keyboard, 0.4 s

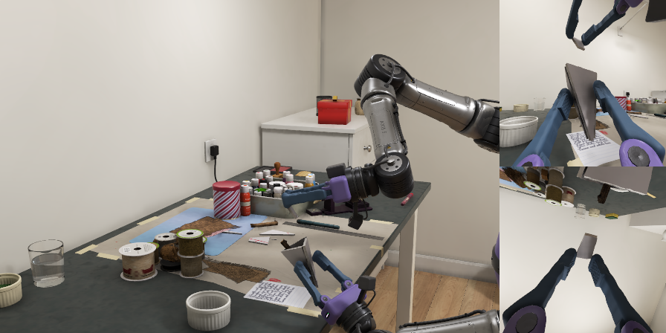R 80 307 1075, -94 26 21, -24 -8 -97, 21. L 117 441 1047, -57 -56 60, 80 -22 56, 34. Camera 550, 0 22 98, 100 2 0

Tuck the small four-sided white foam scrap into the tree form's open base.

R> a4 f31 s14 i5 q4 j1 x2 L> x1
